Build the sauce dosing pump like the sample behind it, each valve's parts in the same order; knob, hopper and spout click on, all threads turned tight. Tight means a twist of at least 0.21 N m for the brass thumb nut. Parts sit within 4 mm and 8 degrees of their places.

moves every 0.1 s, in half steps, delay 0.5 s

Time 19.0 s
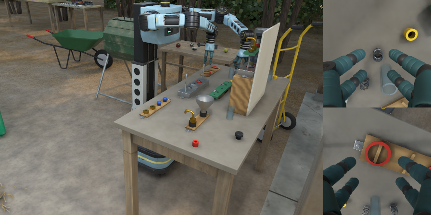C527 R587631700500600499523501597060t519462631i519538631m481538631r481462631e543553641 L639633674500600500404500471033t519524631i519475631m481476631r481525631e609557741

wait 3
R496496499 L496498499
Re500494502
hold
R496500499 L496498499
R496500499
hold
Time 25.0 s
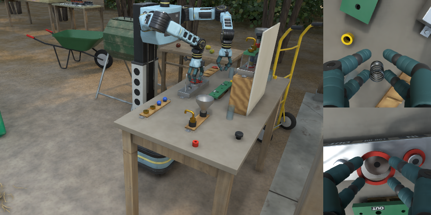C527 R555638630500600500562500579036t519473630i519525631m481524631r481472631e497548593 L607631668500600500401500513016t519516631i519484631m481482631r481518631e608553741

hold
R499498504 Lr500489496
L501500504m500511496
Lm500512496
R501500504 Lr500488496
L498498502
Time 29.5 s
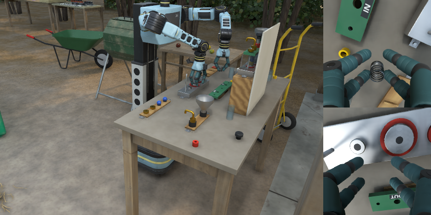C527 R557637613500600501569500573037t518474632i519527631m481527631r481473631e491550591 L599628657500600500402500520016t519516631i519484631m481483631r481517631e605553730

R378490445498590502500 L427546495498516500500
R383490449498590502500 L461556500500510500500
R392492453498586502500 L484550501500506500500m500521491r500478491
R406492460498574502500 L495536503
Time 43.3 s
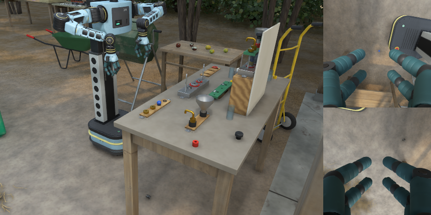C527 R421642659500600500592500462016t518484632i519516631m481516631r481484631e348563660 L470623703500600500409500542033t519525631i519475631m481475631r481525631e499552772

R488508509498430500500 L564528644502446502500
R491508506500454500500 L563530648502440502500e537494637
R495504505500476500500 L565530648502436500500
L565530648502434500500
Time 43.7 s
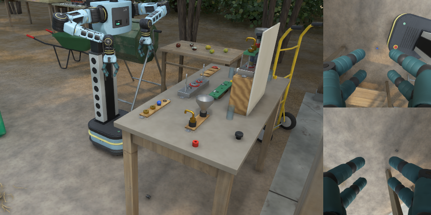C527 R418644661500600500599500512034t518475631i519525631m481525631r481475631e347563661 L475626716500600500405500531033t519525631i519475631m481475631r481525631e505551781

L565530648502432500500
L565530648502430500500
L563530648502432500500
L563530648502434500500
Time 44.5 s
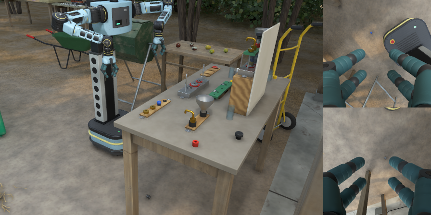C527 R416646662500600500586500552034t518475631i519525631m481526631r481474631e345563662 L498636766500600499409499458033t519525631i519475631m481475631r481525631e515552832

L550524612504466499500
L541520592504474499500
L530514567502482500500
L523508550502488500500
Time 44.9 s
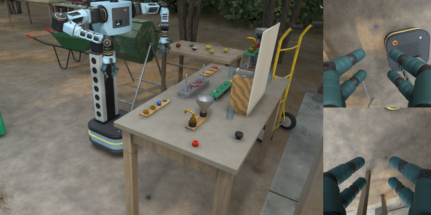C527 R416646662500600500586500552034t518475631i519525631m481526631r481474631e345563663 L510641791499600498431498427033t519525631i519475631m481475631r481525631e502559860

L513506532
L506502519502496498500
hold
L499500504
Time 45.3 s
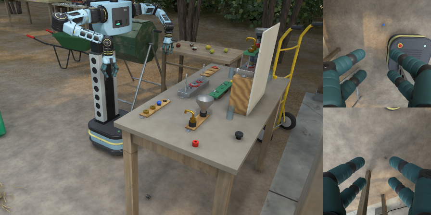C527 R416646662500600500586500552034t518475631i519525631m481526631r481474631e345563662 L518645810499600499448499415033t519525631i519475631m481475631r481525631e488563874

hold
hold
hold
hold
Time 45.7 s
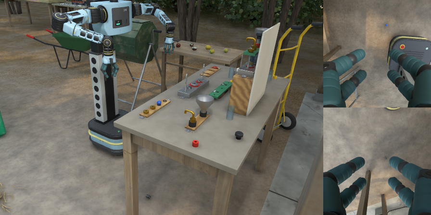C527 R416646662500600500586500552034t518475631i519525631m481526631r481474631e345563662 L521646815500600500452500413033t519525631i519475631m481475631r481525631e484564876

B503494506
B507483516
B512470529
B517459539
R496504491 B522450547
B525444553
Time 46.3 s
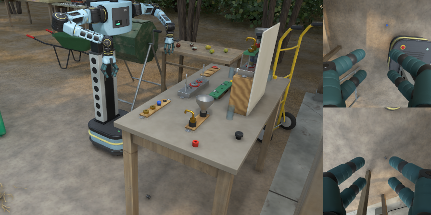C527 R416646662500600500586500552034t518475631i519525631m481526631r481474631e345563662 L521646815500600500452500412033t519525631i519475631m481475631r481525631e484564877

B526442556
B526442557
L500500502 B526444555
B523448550
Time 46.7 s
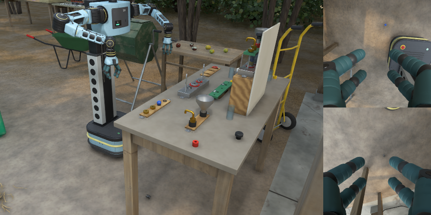C527 R423646652500600500582500558034t518475631i519525631m481526631r481474631e352563647 L515646813500600500459500409033t519525631i519475631m481475631r481525631e474564871

B519455542
B515465533
B510477523
B505489511
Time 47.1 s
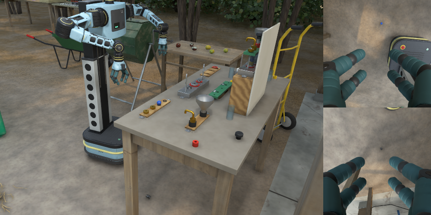C527 R440646630500600500571500570034t518475631i519525631m481526631r481474631e370563614 L505646804500600500474500404033t519525631i519475631m481475631r481525631e455564855

hold
hold
hold
hold
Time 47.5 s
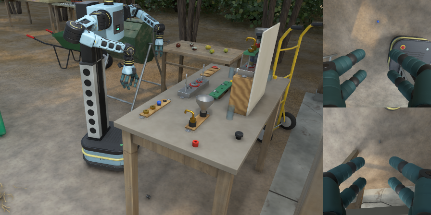C527 R455646615500600500562500579034t518475631i519525631m481526631r481474631e389563591 L498646795500600500486500401033t519525631i519475631m481475631r481525631e441564840

hold
hold
R498504500 L498504500
R496512503e500512500 L496512503e500514500
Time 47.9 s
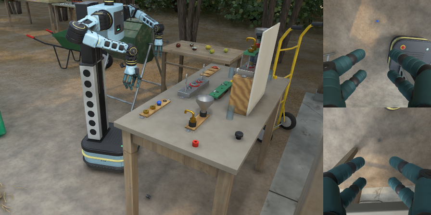C527 R458646614500600500560500580034t518475631i519525631m481526631r481474631e392563587 L497646796500600500488500401033t519525631i519475631m481475631r481525631e439564838

R498522500e500524500 L498522500e500524500
R498530500e498536500 L498530500e498536500
R500536498e498542500 L498538500e500540500
R498546500e500548500 L498546500e498548500
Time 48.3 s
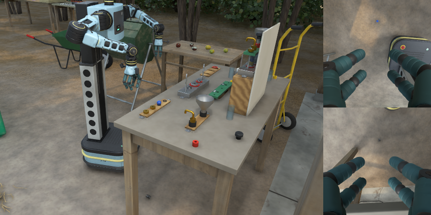C527 R458646614500600500560500580034t518475631i519525631m481526631r481474631e392563587 L497646795500600500488500401033t519525631i519475631m481475631r481525631e440564838

R498554500e500552500 L498554500e500552500
R498560500e504554499 L498560500e504554499
R498564500e506554499 L498564500e506552499
R498560500e504552499 L498558500e504552499
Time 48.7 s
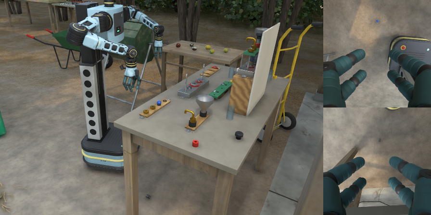C527 R458649614500600500560500580034t518475631i519525631m481526631r481474631e392566587 L497650795500600500488500401033t519525631i519475631m481475631r481525631e440567838

R498554500e500552500 L498552500e500552500
R498548500e498552500 L498548500e498552500
R498548500e498552500 L498550500e500552500
R498550500e500552500 L498552500e500552500
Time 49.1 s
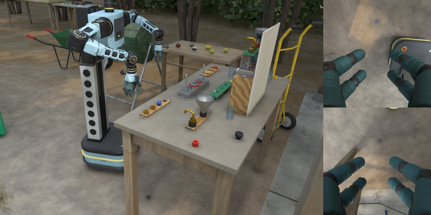C527 R458659614500600500560500580034t518475631i519525631m481526631r481474631e392575587 L497659795500600500488500401033t519525631i519475631m481475631r481525631e440576838

R498554500e502552500 L500552500e502552500
R498552500e500552500 L500550500e500552500
R498552500e500552500 L498552500e500552500
R498548500e500552500 L498550500e498552500
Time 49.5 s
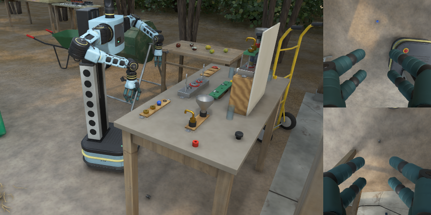C527 R458669614500600500560500580034t518475631i519525631m481526631r481474631e392585587 L497669795500600500488500401033t519525631i519475631m481475631r481525631e440585838

R498552500e500552500 L498552500e500552500
R500550500e500552500 L498550500e500552500
R500550500e500552500 L498550500e500552500
R498550500e500552500 L498550500e500552500
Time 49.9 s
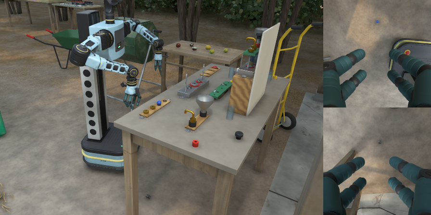C527 R458678614500600500560500580034t518475631i519525631m481526631r481474631e392594587 L497679795500600500488500401033t519525631i519475631m481475631r481525631e441594838

R498550500e500552500 L498550500e500552500
R498552500e500552500 L498552500e500554500
R498554500e500554500 L500554498e500554500
R498554500e500554500 L500554500e502554500
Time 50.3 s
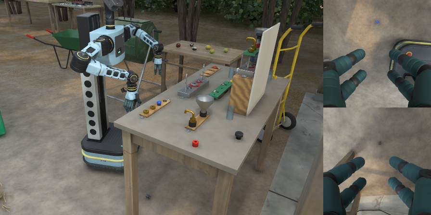C527 R458688614500600500560500580034t518475631i519525631m481526631r481474631e392603587 L497688795500600500488500401033t519525631i519475631m481475631r481525631e441604838

R500550500e500554500 L498550500e500554500
R498554500e500554500 L498552500e500554500
R498554500e500554500 L498552500e500554500
R498552500e500554500 L500552500e500554500
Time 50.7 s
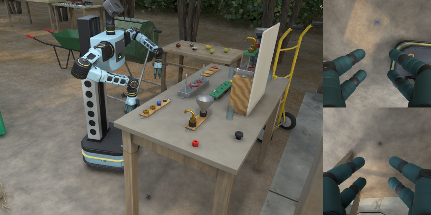C527 R458697614500600500560500580034t518475631i519525631m481526631r481474631e392612587 L497697795500600500488500401033t519525631i519475631m481475631r481525631e441613838

R500552500e500554500 L498552500e500554500
R498552500e500554500 L498552500e498556500
R498554500e500556500 L498554500e500556500
R498556500e500556500 L500556500e502556500
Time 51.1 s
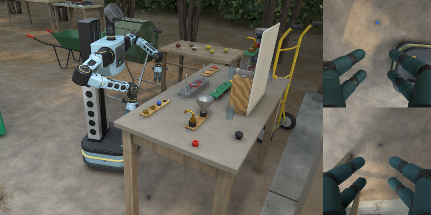C527 R458706614500600500560500580034t518475631i519525631m481526631r481474631e392622587 L497706795500600500488500401033t519525631i519475631m481475631r481525631e441622838

R500556500e500556500 L500556500e502556500
R500554500e500556500 L498554500e500556500
R500548500e496556501 L498550500e496556501
R498542500e494556501 L498542500e494556501
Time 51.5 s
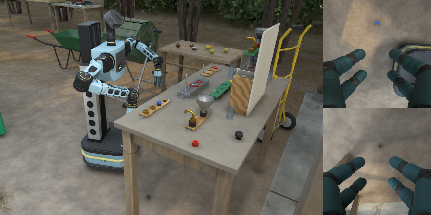C527 R458716614500600500560500580034t518475631i519525631m481526631r481474631e392631587 L497716795500600500488500401033t519525631i519475631m481475631r481525631e441632838

R498534500e494546501 L498534500e496548501
R498526500e496532501 L498526500e496534499
R498518500e500518500 L498518500e500518500
hold
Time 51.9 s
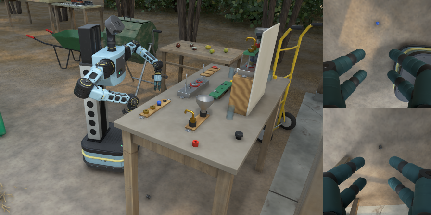C527 R458726614500600500560500580034t518475631i519525631m481526631r481474631e393641587 L497726795500600500488500401033t519525631i519475631m481475631r481525631e441642838

hold
hold
hold
R500502500 L500502500
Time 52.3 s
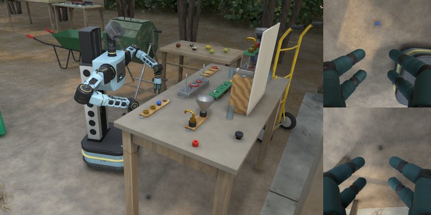C527 R458732614500600500560500580034t518475631i519525631m481526631r481474631e392650587 L497733795500600500488500401033t519525631i519475631m481475631r481525631e440651838

R500508500e500508500 L500506500e500508500
R498516500e500516500 L500514500e500516500
R498524500e498526500 L498524500e500528500
R498532500e498534500 L498534500e500534500
R500540500e500542500 L498542500e500542500
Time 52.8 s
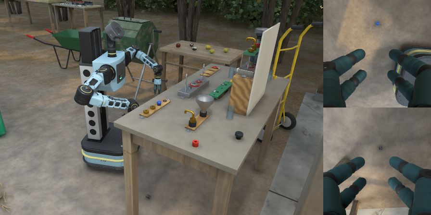C527 R458733614500600500560500580034t518475631i519525631m481526631r481474631e392651587 L497734795500600500488500401033t519525631i519475631m481475631r481525631e440651838

R500548500e502546500 L498548500e502546500
R500556500e504548499 L498556500e504548499
R498558498e504548499 L498558500e506548499
R498554498e502548500 L500554500e504548499
